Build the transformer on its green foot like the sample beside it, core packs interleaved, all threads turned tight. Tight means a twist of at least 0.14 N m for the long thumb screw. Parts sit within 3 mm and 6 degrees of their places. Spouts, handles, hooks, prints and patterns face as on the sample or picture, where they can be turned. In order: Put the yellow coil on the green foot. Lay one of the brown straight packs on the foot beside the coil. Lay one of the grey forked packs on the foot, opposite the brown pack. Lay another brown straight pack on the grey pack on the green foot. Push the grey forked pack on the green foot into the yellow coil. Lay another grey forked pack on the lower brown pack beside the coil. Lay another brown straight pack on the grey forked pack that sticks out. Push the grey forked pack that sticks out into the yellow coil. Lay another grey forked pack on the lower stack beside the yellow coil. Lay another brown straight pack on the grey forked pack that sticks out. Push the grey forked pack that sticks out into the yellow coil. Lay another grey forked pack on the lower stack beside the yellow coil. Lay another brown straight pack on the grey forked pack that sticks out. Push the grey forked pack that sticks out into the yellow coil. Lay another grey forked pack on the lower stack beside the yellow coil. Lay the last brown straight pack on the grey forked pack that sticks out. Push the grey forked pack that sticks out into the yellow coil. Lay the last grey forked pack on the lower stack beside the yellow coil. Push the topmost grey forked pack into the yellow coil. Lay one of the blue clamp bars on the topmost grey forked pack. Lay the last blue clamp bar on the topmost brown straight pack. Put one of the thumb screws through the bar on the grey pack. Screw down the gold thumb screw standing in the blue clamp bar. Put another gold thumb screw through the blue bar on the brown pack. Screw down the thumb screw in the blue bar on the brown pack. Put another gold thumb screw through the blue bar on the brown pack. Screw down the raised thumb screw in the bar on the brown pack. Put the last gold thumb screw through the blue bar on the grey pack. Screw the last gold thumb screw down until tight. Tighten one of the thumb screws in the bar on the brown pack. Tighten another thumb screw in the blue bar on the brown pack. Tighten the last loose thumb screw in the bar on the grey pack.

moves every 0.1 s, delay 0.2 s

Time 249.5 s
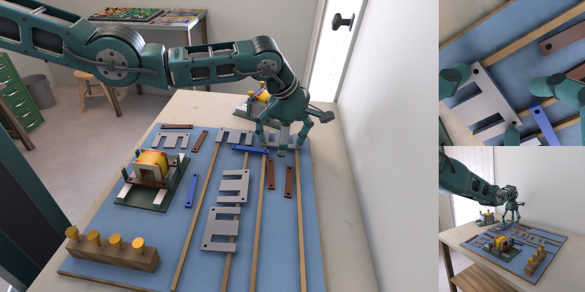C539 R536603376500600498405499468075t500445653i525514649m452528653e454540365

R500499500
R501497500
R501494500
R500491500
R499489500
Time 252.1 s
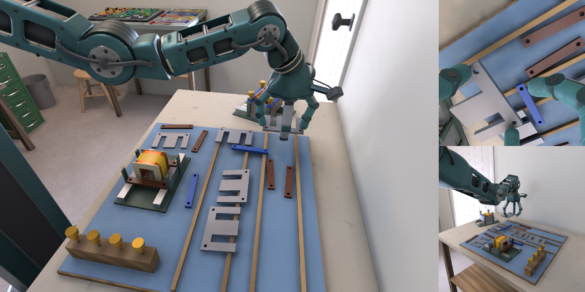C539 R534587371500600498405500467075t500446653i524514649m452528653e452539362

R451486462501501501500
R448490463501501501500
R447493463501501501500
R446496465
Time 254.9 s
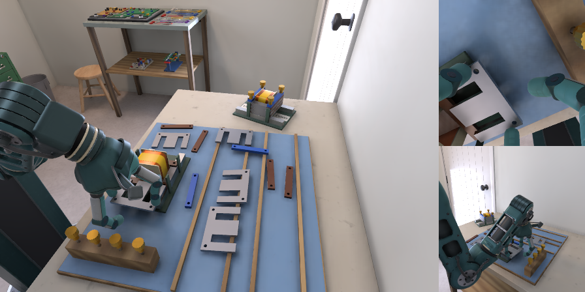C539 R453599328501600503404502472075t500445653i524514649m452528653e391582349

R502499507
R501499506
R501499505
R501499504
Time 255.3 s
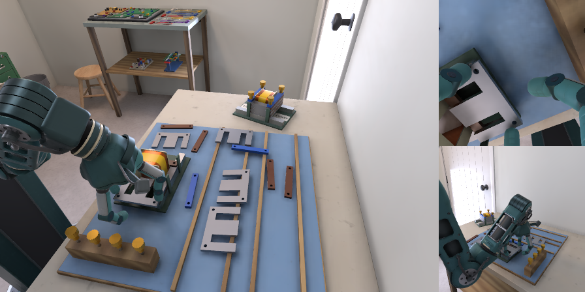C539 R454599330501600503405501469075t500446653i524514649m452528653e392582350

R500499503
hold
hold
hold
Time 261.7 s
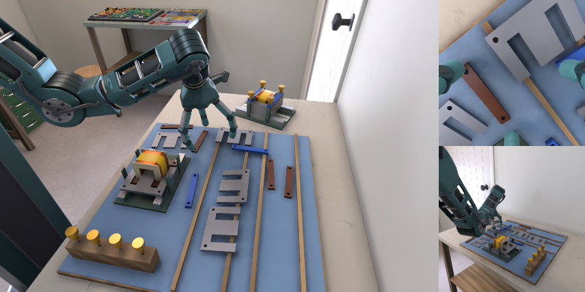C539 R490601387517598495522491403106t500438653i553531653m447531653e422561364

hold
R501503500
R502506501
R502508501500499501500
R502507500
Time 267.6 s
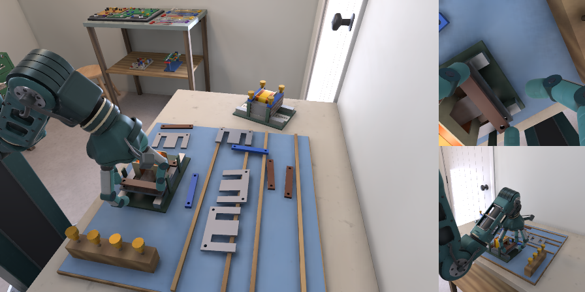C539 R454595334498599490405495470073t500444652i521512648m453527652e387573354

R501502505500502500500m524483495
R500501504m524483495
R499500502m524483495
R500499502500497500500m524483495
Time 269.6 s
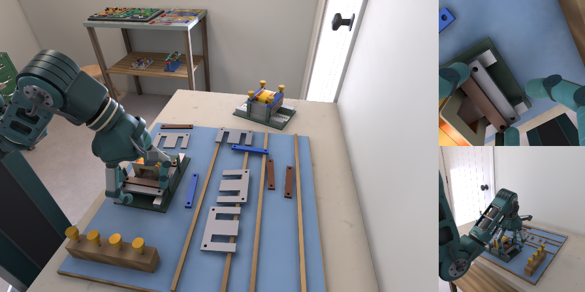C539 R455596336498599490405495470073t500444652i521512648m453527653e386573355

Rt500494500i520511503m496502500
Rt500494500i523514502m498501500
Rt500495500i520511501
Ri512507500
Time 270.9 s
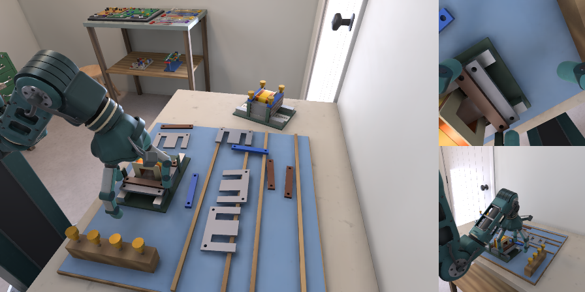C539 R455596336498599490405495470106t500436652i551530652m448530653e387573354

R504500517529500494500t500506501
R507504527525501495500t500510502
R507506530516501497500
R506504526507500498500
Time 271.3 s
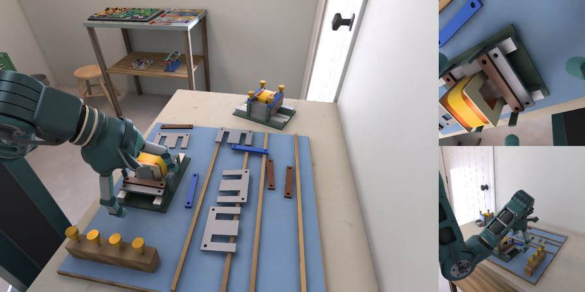C539 R456592340506596527405514472124t500424651i559534652m441534653e388573351

R504502519
R503500514
R502500512
R502500511
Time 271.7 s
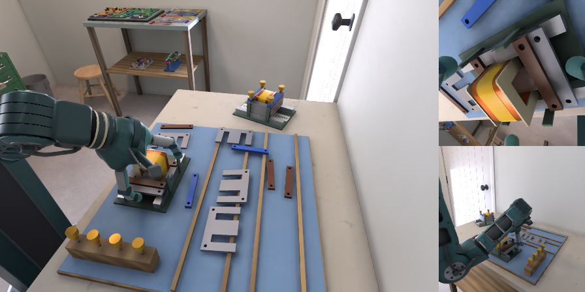C539 R459594351509591541406521475120t500431653i559534652m441534653e385573353

R502500510
R502500509i498499501
R502500508
R501500506
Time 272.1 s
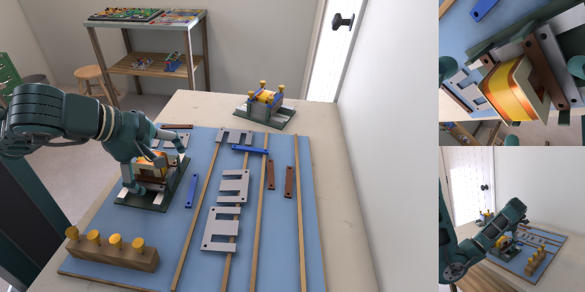C539 R460594356509591541406521475121t500431653i560535652m441534653e384573355

R501500503
Ri498499500
hold
hold
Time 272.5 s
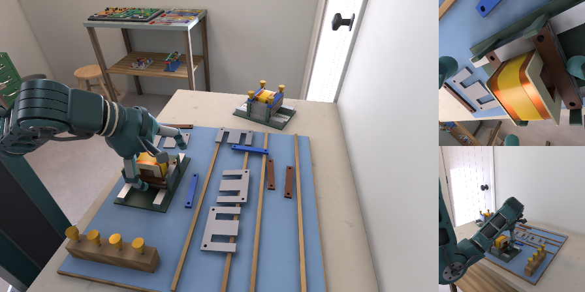C539 R460594358509591541406521475120t500431653i560535653m441534653e384573355

R499490492t500505500i501500500m504498500
R497480486499500501500
R497473486495500501500
R498473492492500502500t500502500m503498500
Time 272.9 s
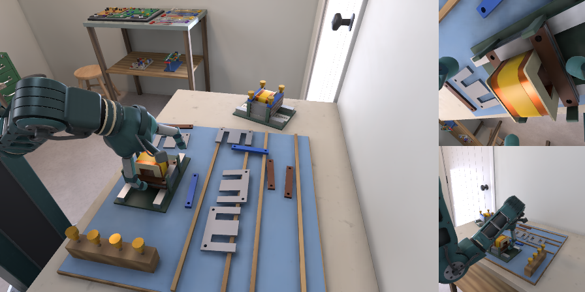C539 R460591356510591541406521475117t500434653i560534652m443533653e385573355

R499482497
R500493499498500501500t500501500
R500500500t500499500i497498500m502499500
Rt500505500i490494501m509495500
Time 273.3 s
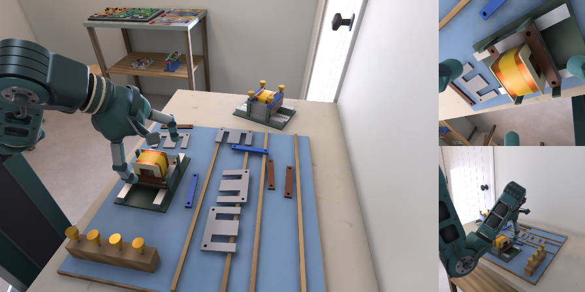C539 R459583353508594534405517474113t500437653i560535653m446531653e391572351

Rt500501500i496498500m500500499
Ri496498500m498501500
R500497500
R500491500e500491500
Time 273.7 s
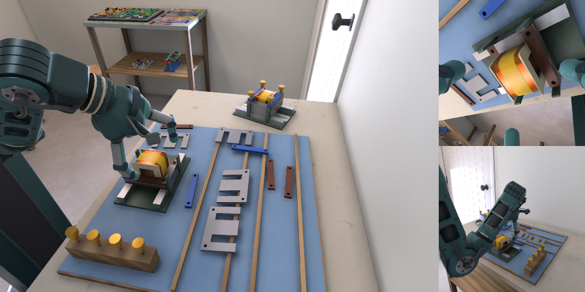C539 R459583353508594534405517474104t500439653i554531653m450529652e391572351

R500483500e499482500
R500478500e499477501
R500479500e499478501
R500485500e499484501
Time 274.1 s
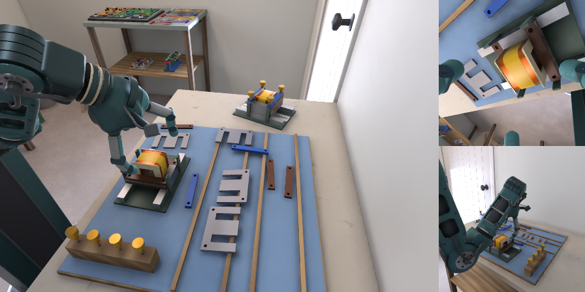C539 R459578353508594534405517474107t500438653i554531653m447531653e391569351

hold
hold
hold
hold
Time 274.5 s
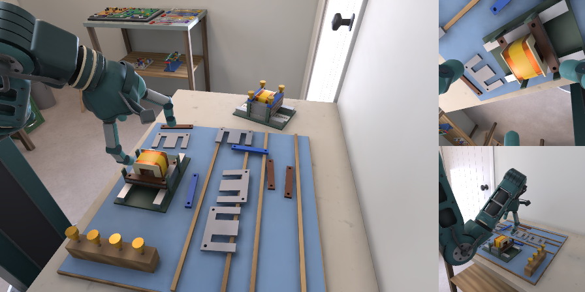C539 R459573353508594534405517474107t500438653i554531653m447531653e391562351

hold
R508502508498495500500
R517505517496490500500
R528510528494483500500
R537514535493479500500
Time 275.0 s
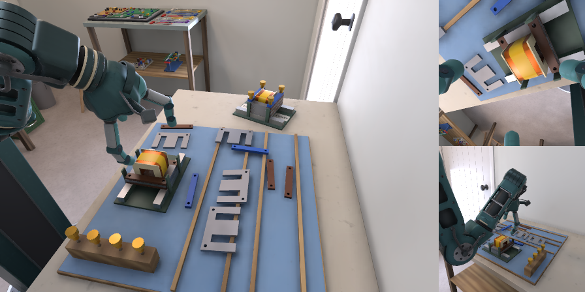C539 R460573354507594533406517471107t500438653i554531653m447531653e392562351

R541517540493476499500
R542517541493475498500
R541517541493475497500
R541518541492475497500
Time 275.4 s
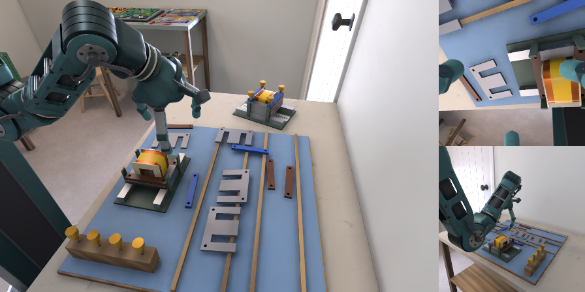C539 R474579367498597525417512445107t500438653i554531653m447531653e405559353

R541519541493475496500
R541519540494475495500
R538519537495477495500
R534519534495479495500
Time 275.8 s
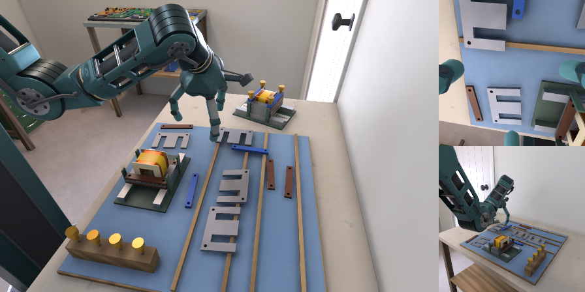C539 R488585381494599514439507421107t500438653i554531653m447531653e421551360

R529519529496482495500
R525518524497485495500
R517515516499490496500
R510512508499494498500
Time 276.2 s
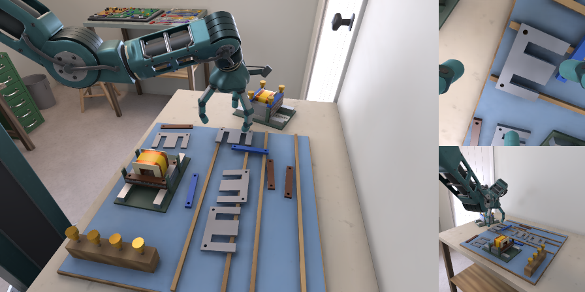C539 R505594397497600504470503404107t500438653i554531653m447531653e436539368

R504507503
R501502500500499499500
hold
R500500499
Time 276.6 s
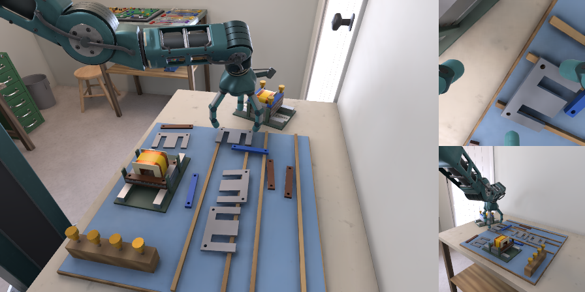C539 R510599402500600501481501402107t500438653i554531653m447531653e443532371

hold
hold
R500503500
R499507501
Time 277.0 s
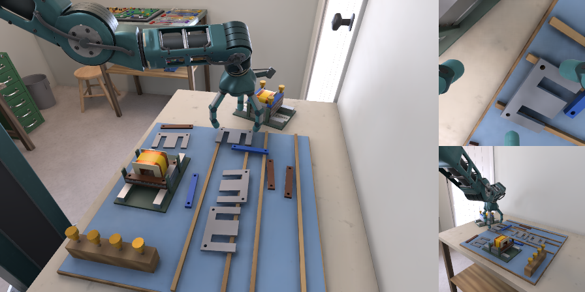C539 R510599402501600502481502402107t500438653i554531653m447531653e442532371

R499508501
R500507501
R501504500
R500503500t500502500i498499500m502499500
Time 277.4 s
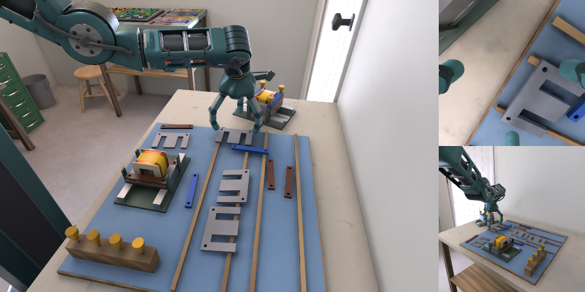C539 R510602402500600501481502402107t500438653i554531653m447531653e443532371

R500502500t500508500i493496500m507496500
Rt500511500i490494500m510494500
R500501500t500510500i490494500m510494500
Rt500506500i490494500m500500499
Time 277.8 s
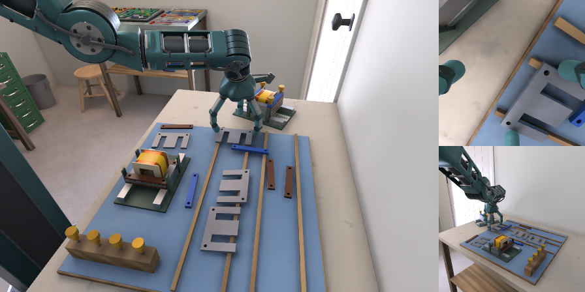C539 R510603402500600502481502402102t500440653i552530653m448530653e443531371

Rt500504500i500500499m499500500
Rt500504500i500500499
Rt500505500i501501500
Rt500500499i499499500
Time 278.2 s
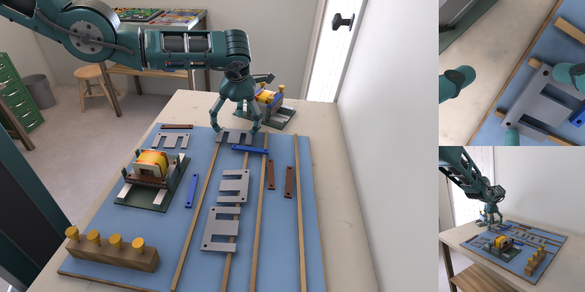C539 R510603402501600501481502402092t500450653i547527653m449530652e443531371

Rt500505499i491495500m509495500
Rt500513497i480489497m519489498
Rt500522495i470482493m531482494
R500500500t500520494i466480491m534480492
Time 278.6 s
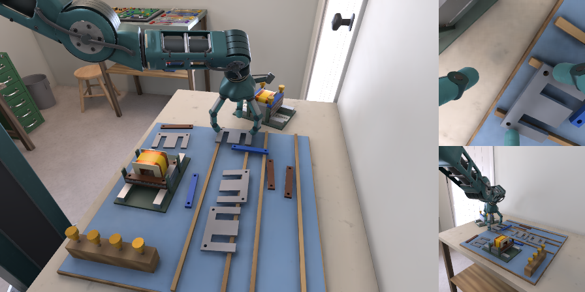C539 R510603402500600501481501402089t500454652i548527652m449529652e443531371

R500499500t500512496
R500497500t500503499
R500494500
R500491500t500499501
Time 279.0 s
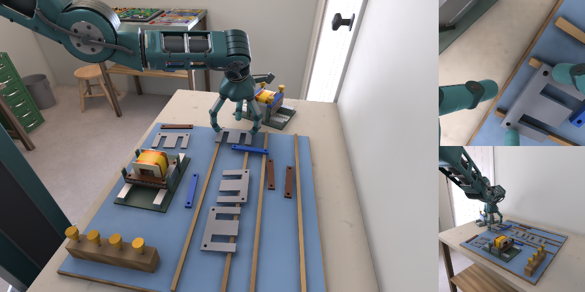C539 R510603402500600501481501402075t500475647i547527652m450529652e443531371

R500489499
R500489499
R500490500
R500493500
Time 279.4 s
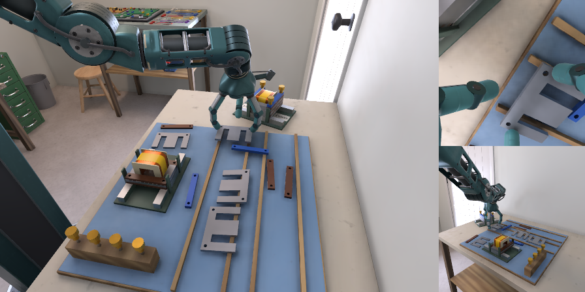C539 R510601402501600502481502402074t500476647i547527652m449529652e442532371

hold
hold
hold
hold
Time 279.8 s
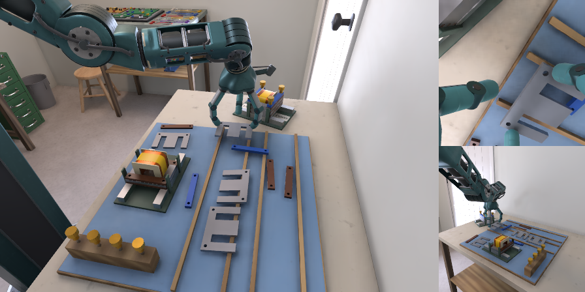C539 R510598402501600502481502402074t500476647i547527652m449529652e442533371

hold
R496497499
R490495496499501500500
R479494492498501501500
R469494488497501501500
R460494484495501501500
R455495481494501501500
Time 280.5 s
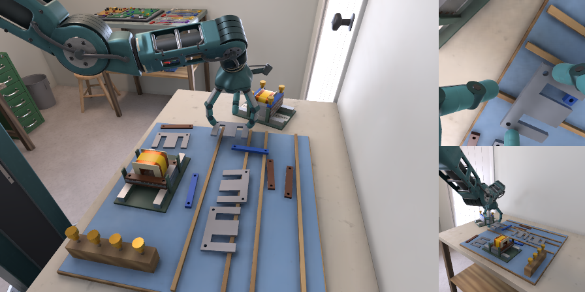C539 R506596400500600501480501402074t500476647i547527652m449529652e437538370

R451497480494501501500
R449500480495502502500
R449503480494502502500
R453506481494501502500
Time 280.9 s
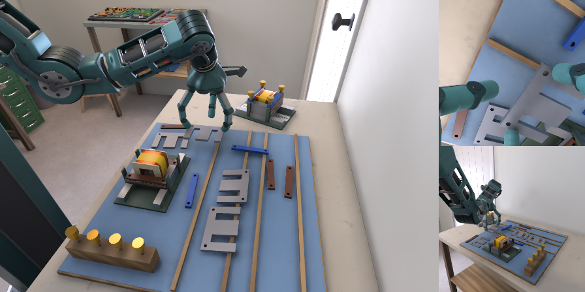C539 R488595393500600494479494402074t500476647i547527652m449529652e421551367

R465509486
R479511491498501501500
R492508496
R498503499499500501500
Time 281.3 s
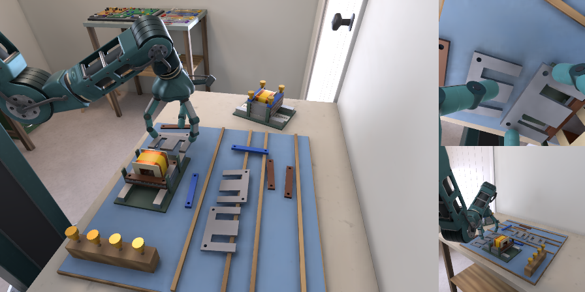C539 R470596386498599488477488403074t500476647i547527652m449529652e405559364

hold
hold
hold
hold
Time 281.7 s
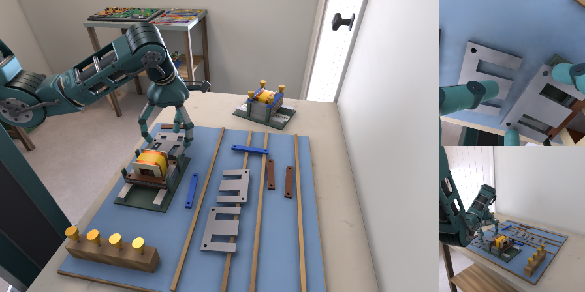C539 R467599384497599487477486404074t500476647i547527652m449529652e403559363

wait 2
R500500499499502499500
R500501497499504499500
R500501495
R500501494
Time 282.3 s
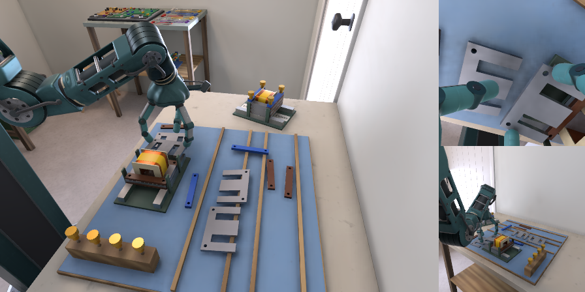C539 R467599384497599487477486404074t500476647i547527652m449529652e403560363

R500500496500500500500
R501500498
R499499498500498500500
R497498497500496501500
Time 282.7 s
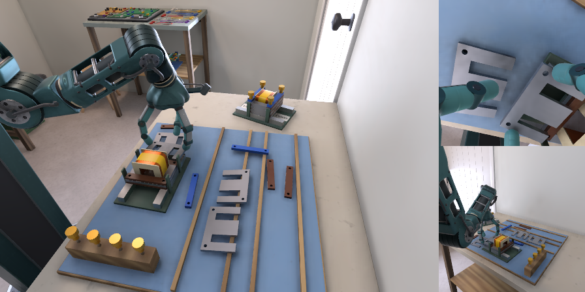C539 R467600383497599486473486405074t500476647i547527652m449529652e402560363

R497498495
R498498493
R498498493
R498498494
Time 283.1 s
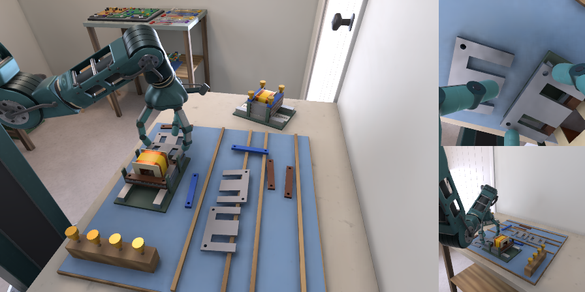C539 R466599382497599487476486404074t500476647i547527652m449529652e402560362

R498499495
R499499496
hold
R500499499
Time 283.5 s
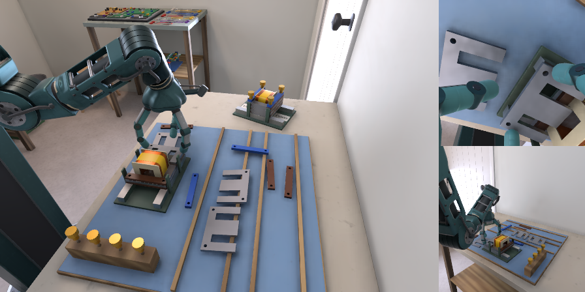C539 R466599379497599487477486404074t500476647i547527652m449529652e401560361

hold
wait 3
R498499495
R497498490
R497498488
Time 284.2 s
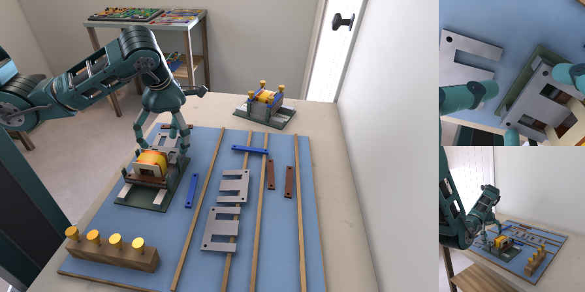C539 R465599378497599487477486404074t500476647i547527652m449529652e401560361

R498498490
hold
R500499498
hold
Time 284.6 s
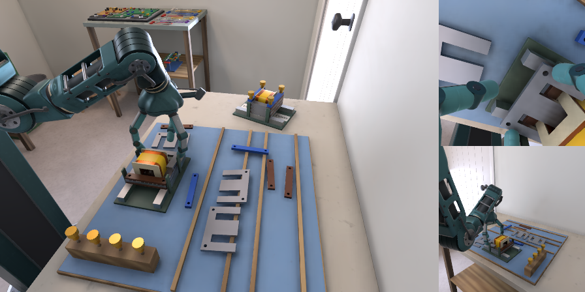C539 R464598374497599487477486404074t500476647i547527652m449529652e400561360

hold
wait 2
Rt500497501i469482493m532482494
Rt500484504i483490498m519489498
Rt500469505i499500500m504498500
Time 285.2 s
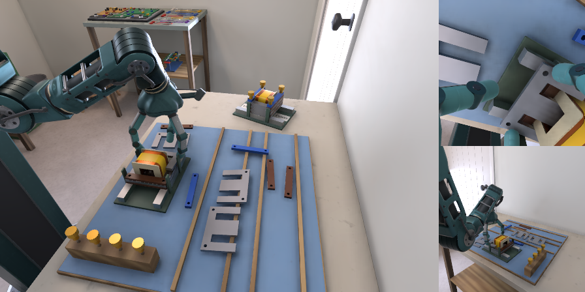C539 R464598373497599487477486404074t500476647i547527652m449529652e400561360

Rt500468504i505503500m498501500
Ri506503500
Ri507504500m497502500
Ri503502500
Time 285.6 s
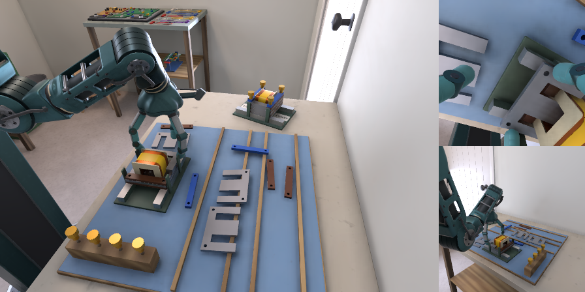C539 R464598374497599486476486404096t500445653i549528653m449529652e400560360

Ri502501500m499500500
hold
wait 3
R500492502t500498500i502501500m499500500
R501485504
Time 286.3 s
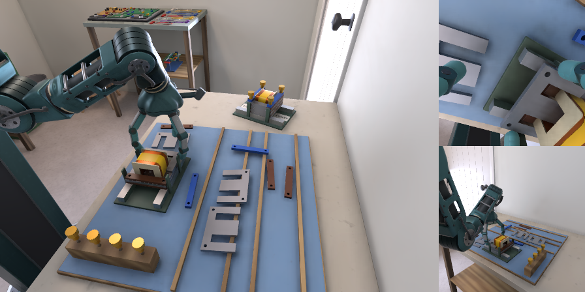C539 R464598374497599486477486404104t500440653i552530653m447531652e400560360

R502481506
R501484506
R500490504i499500500
hold
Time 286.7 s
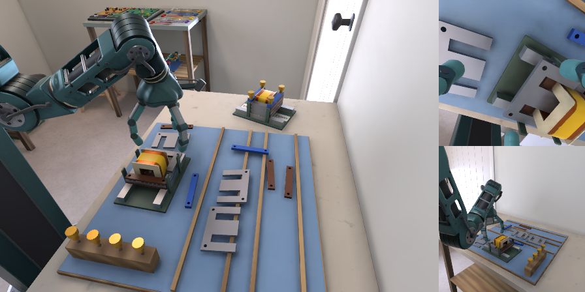C539 R465593375497599486477486404107t500438653i554531653m447531652e402560360

hold
hold
R500498500
R500492500e500492500
R500484500e499483500
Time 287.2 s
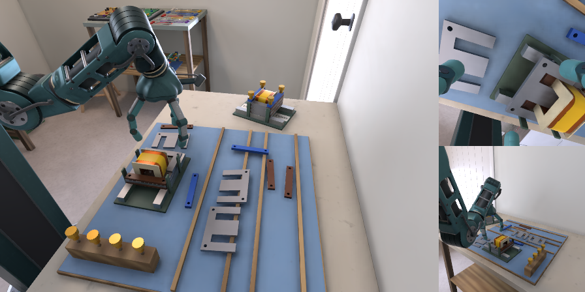C539 R465591376497599486477486404107t500438653i554531653m447531652e403559361

R501476500e500477500
R500472500e502477500
R500473500e502478500
R500478500e500479500
